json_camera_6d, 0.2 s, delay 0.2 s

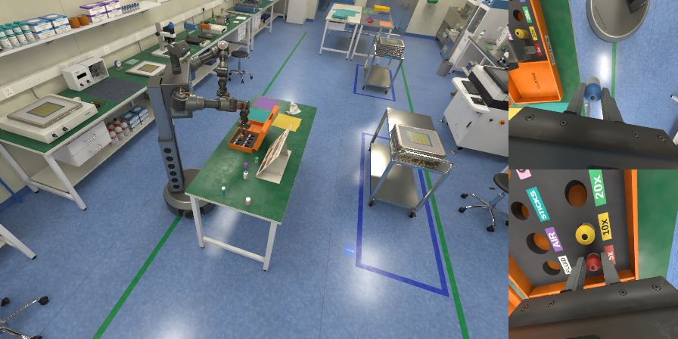R -93 -331 2259, -5 72 69, -94 -27 21, 29. L -273 -581 2217, -5 72 69, -80 -44 40, 29. Base. Camera 1377, 5 -72 -69
{"right": {"position": [-0.093, -0.331, 2.259], "rotation": [-0.336, 0.643, -0.689, -0.941, -0.269, 0.208], "gripper": 0.029}, "left": {"position": [-0.273, -0.581, 2.217], "rotation": [-0.593, 0.536, -0.601, -0.804, -0.441, 0.400], "gripper": 0.029}, "base": [0.000, 0.000, 0.000]}

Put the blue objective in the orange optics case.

{"right": {"position": [-0.093, -0.335, 2.255], "rotation": [-0.336, 0.643, -0.689, -0.941, -0.268, 0.209], "gripper": 0.040}, "left": {"position": [-0.273, -0.581, 2.216], "rotation": [-0.593, 0.537, -0.601, -0.804, -0.441, 0.400], "gripper": 0.026}, "base": [0.000, 0.000, 0.000]}
